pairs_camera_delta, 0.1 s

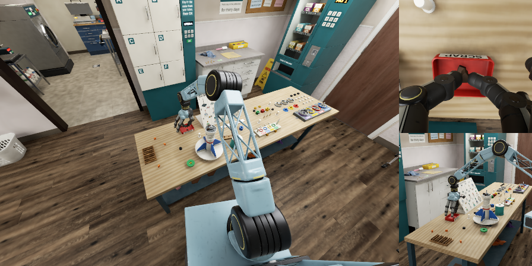R -109 -70 1143, -1 69 73, -89 32 -32, 5, tips 0 -16 175, 30 95 176, 0 12 178, -30 95 176. Base. Camera 877, 0 -68 -74

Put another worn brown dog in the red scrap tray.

position x=+0 y=+10 z=+10 rotation rx=+0.0 ry=-0.2 rz=+0.2 grip=-5 thumb thumb_x=+0 thumb_y=+7 thumb_z=-2 index index_x=+0 index_y=+0 index_z=+0 middle middle_x=+0 middle_y=-11 middle_z=-4 ring ring_x=+0 ring_y=+0 ring_z=+0 | base forward=+0 left=+0 turn_left=+0.0
